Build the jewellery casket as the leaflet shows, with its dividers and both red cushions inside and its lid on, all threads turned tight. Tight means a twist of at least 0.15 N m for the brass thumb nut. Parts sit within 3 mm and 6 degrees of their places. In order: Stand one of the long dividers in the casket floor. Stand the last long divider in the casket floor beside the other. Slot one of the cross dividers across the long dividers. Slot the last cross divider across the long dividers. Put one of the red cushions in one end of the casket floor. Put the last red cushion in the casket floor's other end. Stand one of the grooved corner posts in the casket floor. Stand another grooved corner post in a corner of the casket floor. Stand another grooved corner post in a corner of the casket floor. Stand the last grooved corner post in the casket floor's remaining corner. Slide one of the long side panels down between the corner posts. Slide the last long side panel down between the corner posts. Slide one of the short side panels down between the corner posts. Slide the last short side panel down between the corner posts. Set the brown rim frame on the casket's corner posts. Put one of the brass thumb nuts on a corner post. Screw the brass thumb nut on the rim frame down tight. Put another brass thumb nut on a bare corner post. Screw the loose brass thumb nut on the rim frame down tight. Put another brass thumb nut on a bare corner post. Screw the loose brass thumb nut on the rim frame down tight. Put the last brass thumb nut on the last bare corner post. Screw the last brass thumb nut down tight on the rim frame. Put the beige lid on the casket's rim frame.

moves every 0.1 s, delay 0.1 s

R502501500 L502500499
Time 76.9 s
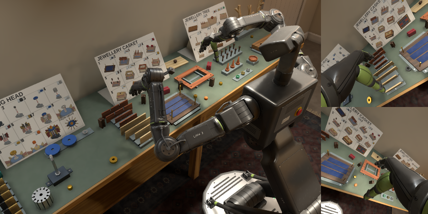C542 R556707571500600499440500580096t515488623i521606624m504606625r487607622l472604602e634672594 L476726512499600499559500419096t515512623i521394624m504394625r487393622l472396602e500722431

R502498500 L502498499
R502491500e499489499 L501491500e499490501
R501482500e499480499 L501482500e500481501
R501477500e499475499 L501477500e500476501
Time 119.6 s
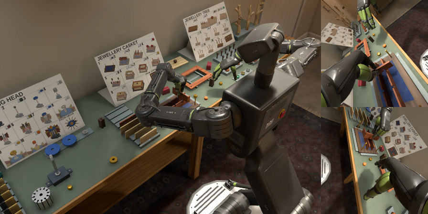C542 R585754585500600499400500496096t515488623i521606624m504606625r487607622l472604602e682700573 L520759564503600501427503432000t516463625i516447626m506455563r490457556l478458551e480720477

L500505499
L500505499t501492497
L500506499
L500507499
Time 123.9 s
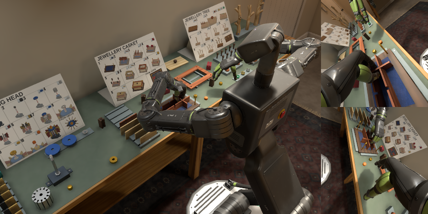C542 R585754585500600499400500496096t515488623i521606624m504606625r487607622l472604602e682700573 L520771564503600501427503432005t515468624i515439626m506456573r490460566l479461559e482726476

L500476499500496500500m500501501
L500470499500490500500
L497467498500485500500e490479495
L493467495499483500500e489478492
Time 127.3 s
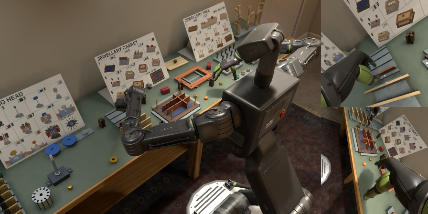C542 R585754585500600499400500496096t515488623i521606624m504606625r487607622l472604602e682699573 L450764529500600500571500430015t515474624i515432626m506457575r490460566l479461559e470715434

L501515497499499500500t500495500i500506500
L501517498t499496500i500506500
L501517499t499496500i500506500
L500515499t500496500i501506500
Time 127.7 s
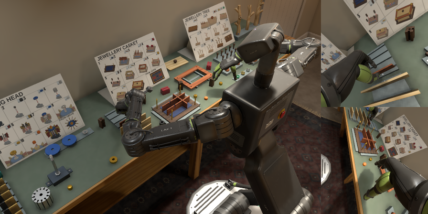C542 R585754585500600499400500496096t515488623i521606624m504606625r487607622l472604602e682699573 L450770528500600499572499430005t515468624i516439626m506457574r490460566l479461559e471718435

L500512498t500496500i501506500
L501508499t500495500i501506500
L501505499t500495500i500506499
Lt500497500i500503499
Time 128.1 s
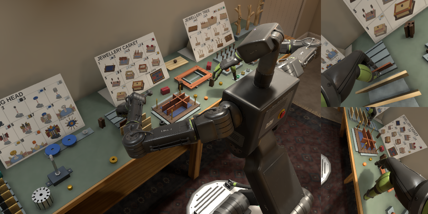C542 R585754585500600499400500496096t515488623i521606624m504606625r487607622l472604602e682699573 L450774528500600500572500430000t515463625i516445626m506457574r490460566l479461559e471719435

Lt501496498i501506498m500500499r500500499
L500501499t501491497i502510497m500500497r500500497l500500498
Lt501491497
L500499499t501491497i502510496m500500497r500500497l501500497
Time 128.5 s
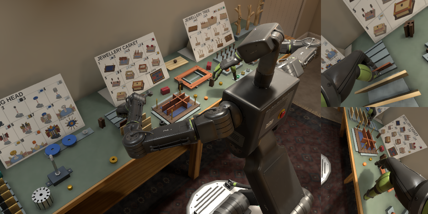C542 R585754585500600499400500496096t515488623i521606624m504606625r487607622l472604602e682699573 L450774528500600499572500430000t515463624i517447626m506457572r490460565l479461558e471719435

L500490499m500500497r500500497
L500477499m500500497r500500497l501499498
L500463500m500500497r500500497l500500498
L500454500500501500500e495479500
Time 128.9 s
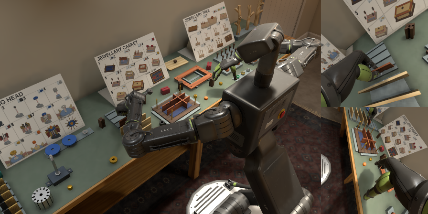C542 R585754585500600499400500496096t515488623i521606624m504606625r487607622l472604602e682699573 L450768528500600499572500430000t515463624i517447626m506457569r490460561l479460555e470716434

L502452500500504500500m500500497r500499497l500500498e495477501
L505457501500507500500
L514472505500512500500m500500497r500499498l500499498
L524488509500517500500
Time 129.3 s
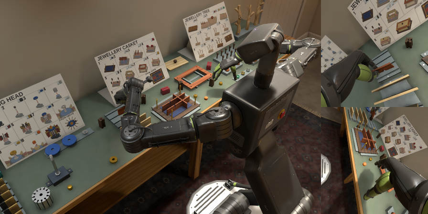C542 R585754585500600499400500496096t515488623i521606624m504606625r487607622l472604602e682700573 L453747530500600500564500423000t515462624i517447626m506457565r490459558l479460553e469709434

L529498511500519500500i501509497m500499498r500499498
L530500512500520500500l500499499
L531500512500520500500
L531500511500519500500i501510497m500499499r499499499l500499499
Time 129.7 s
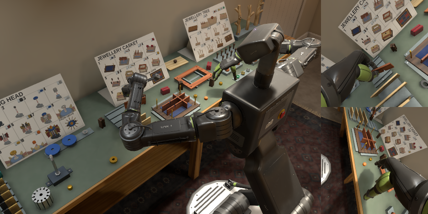C542 R585754585500600499400500496096t515488623i521606624m504606625r487607622l472604602e682700573 L464747534499600499542499409000t515462624i517447626m506456563r490459557l478459552e469709437

L530501511501519499500
L530501512500519499500
L530501511500519500500e500498514
L530500511500519500500
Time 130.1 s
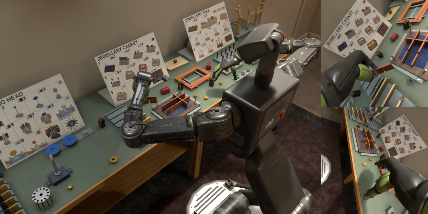C542 R585754585500600499400500496096t515488623i521606624m504606625r487607622l472604602e682700573 L477747540499600499514499401000t515463624i517448626m506455563r490458556l478458551e469710442

L529500511500519499500
L530501511500520499500
L530501511501520500500
L530501511501519500500
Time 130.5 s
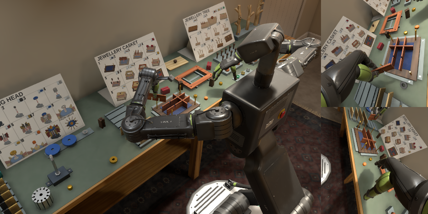C542 R585754585500600499400500496096t515488623i521606624m504606625r487607622l472604602e682700573 L490747545499600499484499401000t515463624i517448626m506455563r490458556l478458551e470711450

L530500511500519500500
L529500511500519500500
L527501511500518500500t503491497r500499500
L524504509500516499500
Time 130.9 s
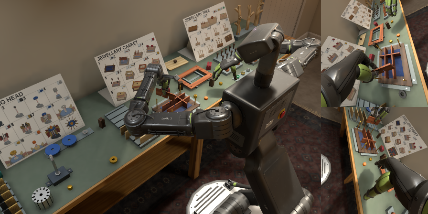C542 R585754585500600499400500496096t515488623i521606624m504606625r487607622l472604602e682700573 L502747551499600499457499410000t515463624i517448626m506455563r490458556l478458551e472712460

L517510505501514499500
L510515502501513500500
L504519500500512500500
L501521499500511500500e503504506
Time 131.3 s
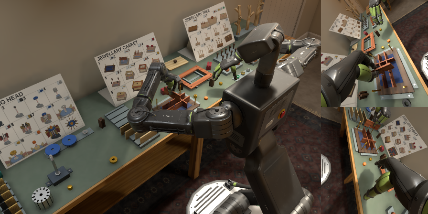C542 R585754585500600499400500496096t515488623i521606624m504606625r487607622l472604602e682699573 L509752554499600499437499422000t515463624i517448626m506455563r490457556l478458551e474716465

L499519498500509500500e502504503
L500514499500506500500
L501508499
L500503499
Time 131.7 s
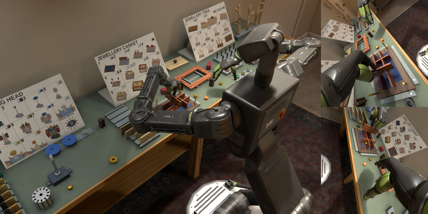C542 R585754585500600499400500496096t515488623i521606624m504606625r487607622l472604602e682700572 L509758554499600499430499429000t515463624i517448626m506455563r490457556l478458551e475718466

hold
hold
L500500498
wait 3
L499501499502498498500
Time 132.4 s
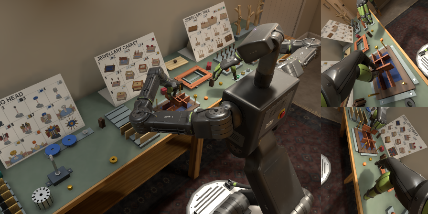C542 R585754585500600499400500496096t515488623i521606624m504606625r487607622l472604602e682700572 L509759554499600499430499429000t515463624i517448626m506455563r490457556l478458551e475718466

L498502498505495494500
L498504497505495493500
L499505498503497496500
L500506499
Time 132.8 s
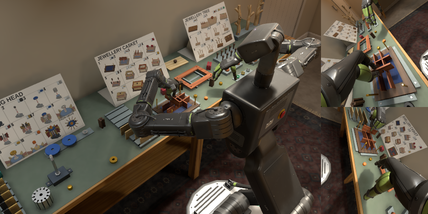C542 R585754585500600499400500496096t515488623i521606624m504606625r487607622l472604602e682700573 L509759553506600505434508425000t515463624i517448626m506455563r490457556l478458551e475721461

L500506499
L500506499
L500506499
L500507499
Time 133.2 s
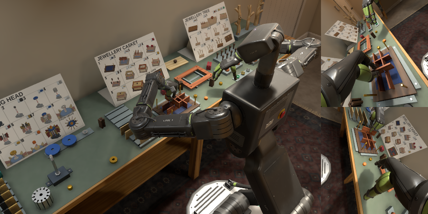C542 R585754585500600499400500496096t515488623i521606624m504606625r487607622l472604602e682700572 L509762554506600505434508425000t515463624i517448626m506455563r490457556l478458551e475723461

L500507499
L500506498
L500506498
L500506499
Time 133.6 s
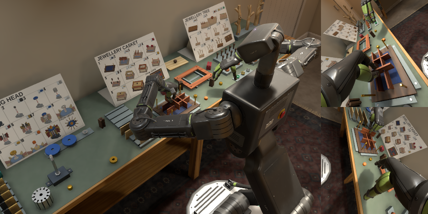C542 R585754585500600499400500496096t515488623i521606624m504606625r487607622l472604602e682700572 L509764554506600505434508425000t515463624i517448626m506455563r490457556l478458551e475724461

L500506499
L500506499
L500507499
L500507499
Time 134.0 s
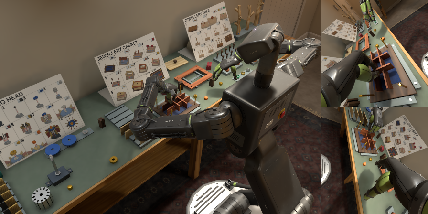C542 R585754585500600499400500496096t515488623i521606624m504606625r487607622l472604602e682700572 L509767554506600505434508425000t515463624i517448626m506455563r490457556l478458551e476725461

L500506498
L500506498
L500506499
L500506499
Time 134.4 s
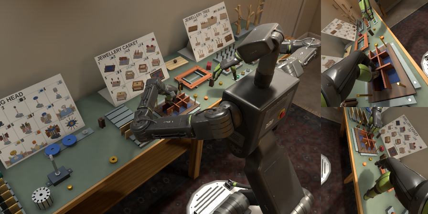C542 R585754585500600499400500496096t515488623i521606624m504606625r487607622l472604602e682700572 L509769553506600505434508425000t515463624i517448626m506455563r490457556l478458551e476726461

L500506499
L500505499
Li501508497
hold
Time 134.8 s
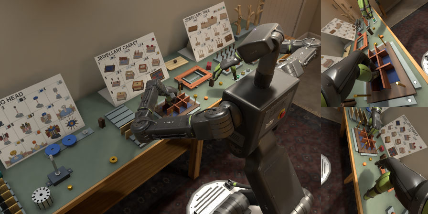C542 R585754585500600499400500496096t515488623i521606624m504606625r487607622l472604602e682700573 L509771554506600505434508425000t515463624i517448626m506455563r490457556l478458551e477727461

hold
hold
hold
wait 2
Lt501495499i500504499
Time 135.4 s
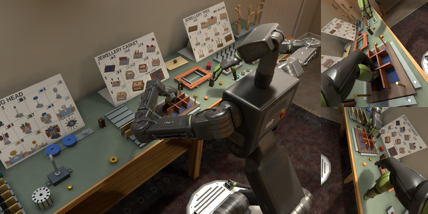C542 R585754585500600499400500496096t515488623i521606624m504606625r487607622l472604602e682700573 L509771554506600505434508425000t516463624i517448626m506455563r490457556l478458551e477727461

Lt500501500i500501500
Lt500502500i500498500
Lt500504500i500496500
Lt500505500i499491499m500501503r500501502l500501501
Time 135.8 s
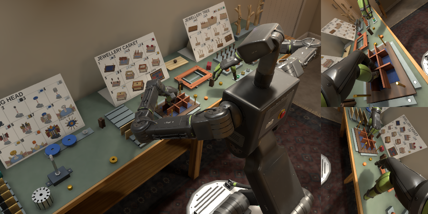C542 R585754585500600499400500496096t515488623i521606624m504606625r487607622l472604602e682700573 L509771554506600505434508425000t515465624i517447626m506455563r490457556l478458551e477727461

Lt500506500i498488499m500501506r500503503l501503503
Lt500502500i499493498r500502506l501502505
Lt500498500i500498500r500501504
Lt500497500m500502504r500500503
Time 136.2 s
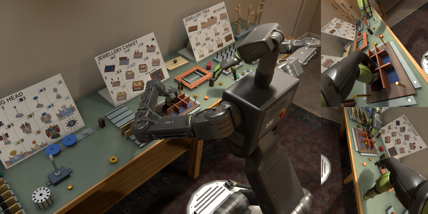C542 R585754585500600499400500496096t515488623i521606624m504606625r487607622l472604602e682700573 L509771554506600505434508425008t515470624i516438625m507456568r490460561l479461555e477727461

Lm500501504r500500502l500500502
Lm500501504r500500502
Lr500500502l500500502
Lm500499502r500500502
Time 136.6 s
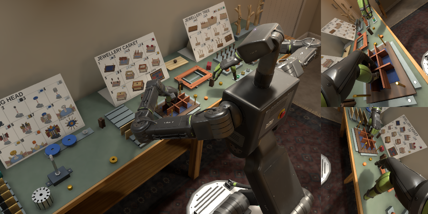C542 R585754585500600499400500496096t515488623i521606624m504606625r487607622l472604602e682700573 L509771554506600505434508425004t515467624i516439626m507458573r490460564l478461558e477727461

L499495499t500512500i499488500r500500502l501500502
L499485499t500522500i499479500r500500502
L500476499500496500500
L501472499499490500500t500511500
